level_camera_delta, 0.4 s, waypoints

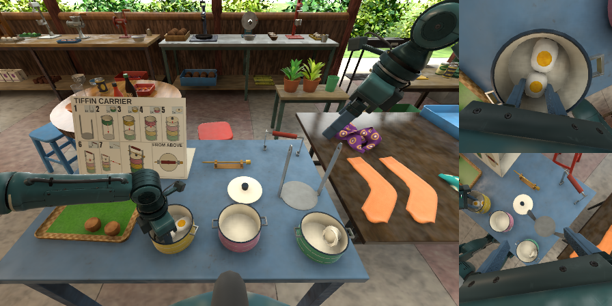R 250 235 393, -31 92 24, 63 1 78, 110. L -186 540 279, -2 100 -1, 66 0 -75, 39. Base. Head 0 40. Camera 1385, 0 64 77, 100 0 0

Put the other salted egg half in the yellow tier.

R500500500 L500501500500500500514 B500500500 E500500
